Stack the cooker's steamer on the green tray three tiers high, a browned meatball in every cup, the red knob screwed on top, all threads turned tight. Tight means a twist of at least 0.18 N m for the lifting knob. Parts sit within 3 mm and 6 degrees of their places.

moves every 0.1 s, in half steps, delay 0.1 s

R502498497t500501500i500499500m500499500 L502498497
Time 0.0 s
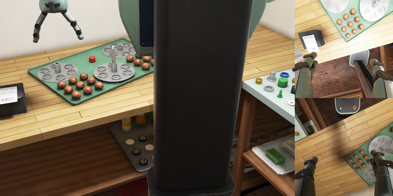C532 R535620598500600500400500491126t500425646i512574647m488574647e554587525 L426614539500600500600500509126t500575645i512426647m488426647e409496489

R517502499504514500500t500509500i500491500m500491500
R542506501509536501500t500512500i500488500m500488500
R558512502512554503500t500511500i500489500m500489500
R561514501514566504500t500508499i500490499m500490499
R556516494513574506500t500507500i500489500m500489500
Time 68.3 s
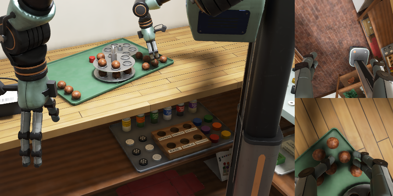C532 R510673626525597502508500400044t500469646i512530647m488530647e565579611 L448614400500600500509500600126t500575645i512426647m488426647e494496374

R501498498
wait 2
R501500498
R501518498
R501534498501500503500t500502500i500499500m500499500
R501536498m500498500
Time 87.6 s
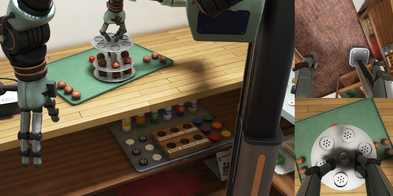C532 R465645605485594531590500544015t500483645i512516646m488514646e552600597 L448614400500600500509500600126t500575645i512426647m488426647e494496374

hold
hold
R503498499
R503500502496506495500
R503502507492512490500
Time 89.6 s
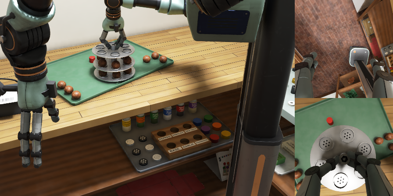C532 R465652606492596527592497539015t500483645i512516646m488514646e550603594 L448614400500600500509500600126t500575645i512426647m488426647e494496374

R501518498500492500500
R501518498
R501510498500496500500t500513495i500488495m500491496
Rt500505499i500496499m500497499
R503500499500500500500t500499500i500501500m500501500
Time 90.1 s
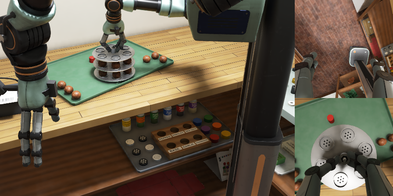C532 R465655606491596527590497543015t500483645i512516646m488514646e550605592 L448614400500600500509500600126t500575645i512426647m488426647e494496374

Rt500498500i500502500m500502500
Rt500497500i500503500m500503500
Rt500497500i500503500m500504500
Rt500497500i500503500
Rt500499500i500503500m500504500
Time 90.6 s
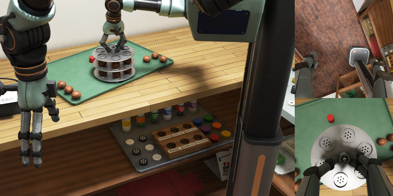C532 R465655606491596526590497543024t500479645i512520647m488518646e550605592 L448614400500600500509500600126t500575645i512426647m488426647e494496374

hold
hold
R502496501t500496500i500504500m500505501
R502482508500498500500t500491500i500508500m500509501
R501466520498492499500
R506466554491478496500
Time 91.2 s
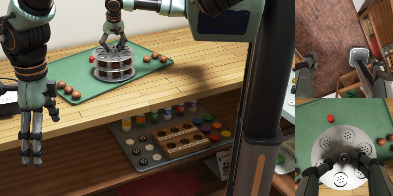C532 R465653607491596526590496544036t500473645i512527647m488526647e550602595 L448614400500600500509500600126t500575645i512426647m488426647e494496374

R514478585485464493500
R530494605482452488500
R542506608479444484500
R559514605479438481500
R573522586481436481500
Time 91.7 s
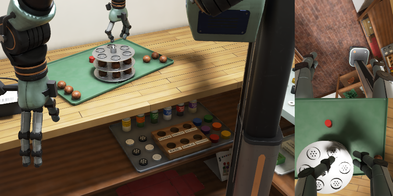C532 R472651631495599509566497575043t500469645i512530647m488529647e553579613 L448614400500600500509500600126t500575645i512426647m488426647e494496374

R589528569485434479500
R596534550489436476500
R603540533492440476500
R605544518494446477500
R599552502497454479500
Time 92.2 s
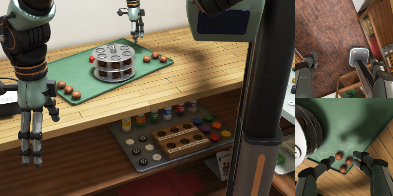C532 R496660645514599499514499599043t500469645i512530647m488529647e557574615 L448614400500600500509500600126t500575645i512426647m488426647e494496374

R584556492499464483500
R551550490501480491500
R523538494500492496500
R506520494
R502506497
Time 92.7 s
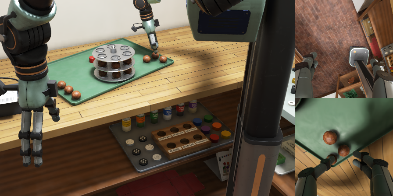C532 R511673645524597502492500600043t500469645i512530647m488529647e560580612 L448614400500600500509500600126t500575645i512426647m488426647e494496374

hold
hold
R503516499
R503536499i500499500m500499500
R501538498t500504499i500497499m500497499
